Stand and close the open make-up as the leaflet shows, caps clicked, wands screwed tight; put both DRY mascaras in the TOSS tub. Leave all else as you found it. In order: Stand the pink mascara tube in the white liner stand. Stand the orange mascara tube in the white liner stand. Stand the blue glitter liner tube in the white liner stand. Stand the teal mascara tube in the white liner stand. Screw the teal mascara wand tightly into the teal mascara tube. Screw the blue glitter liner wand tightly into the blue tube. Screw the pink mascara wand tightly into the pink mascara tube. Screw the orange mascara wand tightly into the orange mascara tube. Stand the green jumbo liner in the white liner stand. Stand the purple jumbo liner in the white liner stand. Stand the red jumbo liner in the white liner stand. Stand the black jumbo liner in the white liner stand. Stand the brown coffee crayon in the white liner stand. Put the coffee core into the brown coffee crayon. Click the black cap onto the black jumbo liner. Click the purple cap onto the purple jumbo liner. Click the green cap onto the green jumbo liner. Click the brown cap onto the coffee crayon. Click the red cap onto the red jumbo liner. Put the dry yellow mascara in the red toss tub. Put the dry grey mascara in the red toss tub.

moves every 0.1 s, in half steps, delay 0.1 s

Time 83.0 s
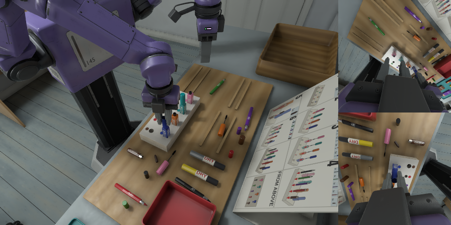C548 R485622351500600500402500520016e416520358 L518593389500600500497500400030e523541473

hold
hold
R500502500500500500514
hold
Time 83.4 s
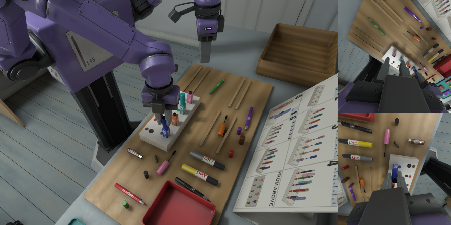C548 R485622351500600500402500521031e416520358 L518593389500600500497500400030e523541473

R500502500
hold
R499498501500476500500e494504480
R500496500500432500500
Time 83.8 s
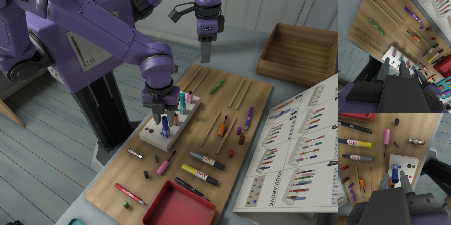C548 R485623351500600500402500520030e416521358 L518593389500600500497500400030e523541473

R500496500500390500500
R500498500500366500500e483524428
R500498500500358500500
R499500499500356500500
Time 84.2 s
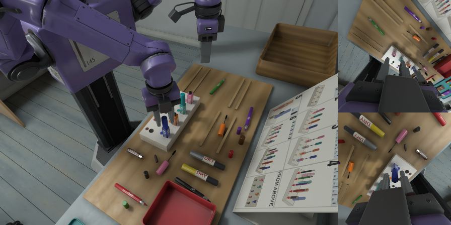C548 R485622351500600500407500462030e414523351 L518593389500600500497500400030e523541473

R500500500500354500500e484542430
R500500500500354500500
R500500500500354500500
R500500497500356500500e490550441
